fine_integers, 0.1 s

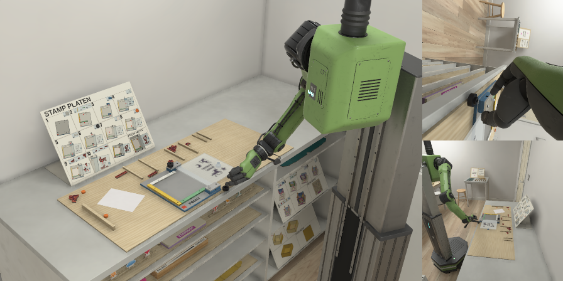R 182 -427 51, 72 -39 -58, 48 87 1, 20, tips 15 22 124, 15 71 125, 6 43 74, -9 40 66. Base. Camera 756 984 1067, -29 -82 -49, -95 33 2
18231,-42703,5063,5560,21278,-2739,1985,1505,2221,12402,1537,7086,12487,622,4328,7439,-950,4024,6557,0,0,0

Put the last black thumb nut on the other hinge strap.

18281,-42740,4830,5148,20773,-2920,1969,1513,2230,12403,1515,7105,12488,660,4329,7421,-948,4024,6566,4,0,-2
